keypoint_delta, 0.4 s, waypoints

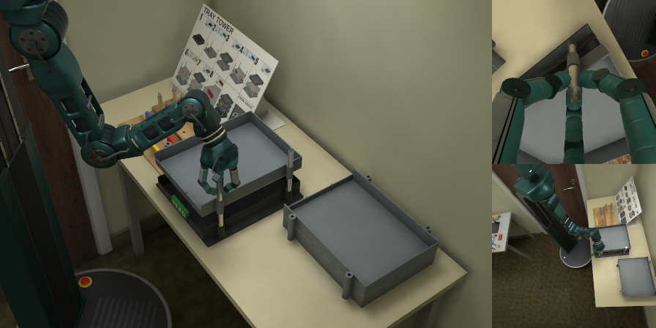R -68 1170 1156, -3 100 -2, -85 -1 53, 9, tips 0 -13 152, 13 7 152, -10 6 152. Base. Camera 1363, 0 68 73, 100 0 0

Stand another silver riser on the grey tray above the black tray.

R500502500492499505508499495t500500500i500500500 B500500500
